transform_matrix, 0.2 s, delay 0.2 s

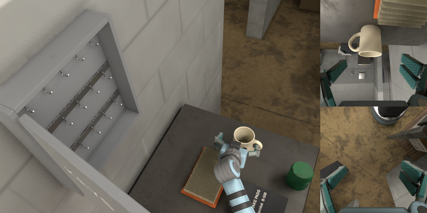R 552 -212 1029, 0 0 -100, 0 100 0, 120. L 505 343 1010, 65 -51 -57, 62 78 0, 120. Camera 8 651 1951, 63 -7 -77, -27 -95 -14
right matrix: -1.000 -0.001 0.000 0.552 -0.001 1.000 0.000 -0.212 0.000 0.000 -1.000 1.029; gripper: 0.120
left matrix: -0.445 0.620 0.646 0.505 0.351 0.784 -0.511 0.343 -0.824 -0.001 -0.567 1.010; gripper: 0.120

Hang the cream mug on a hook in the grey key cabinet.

right matrix: -1.000 0.000 -0.001 0.553 0.000 1.000 0.000 -0.212 0.001 0.000 -1.000 1.004
left matrix: -0.445 0.620 0.646 0.505 0.352 0.784 -0.511 0.343 -0.824 -0.001 -0.567 0.984
